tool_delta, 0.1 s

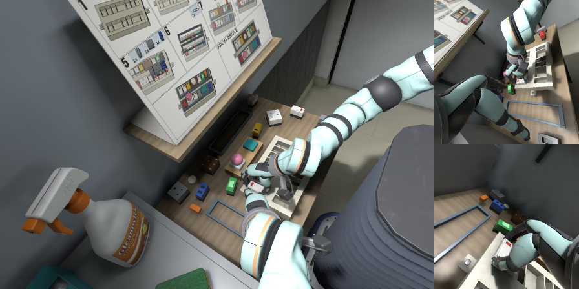R 25 624 311, -10 99 -14, -83 -1 55, 38, tips 13 13 105, 15 64 105, 4 64 105. L 21 498 173, 0 100 0, 19 0 -98, 81, tips 13 10 103, 18 -89 104, 3 -90 105. Base. Camera 671, -11 79 61, 99 14 0

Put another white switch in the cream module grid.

R497500503501500501485t504543482i502472491m501482495 L499499500 B500500500
